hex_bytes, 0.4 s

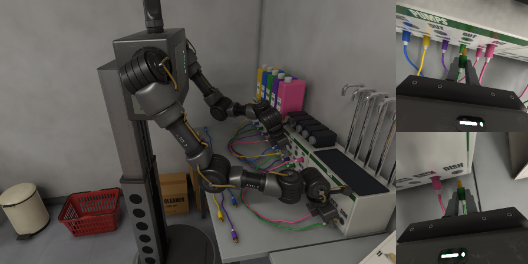R 416 691 595, 42 91 6, 14 0 -99, 16. L 369 623 934, 41 91 6, 14 0 -99, 16. Base. Camera 745, -3 46 89, 100 6 0

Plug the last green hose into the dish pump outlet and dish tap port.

8A37F3856800800800FF58B980784A7EE8237F8FED800800800
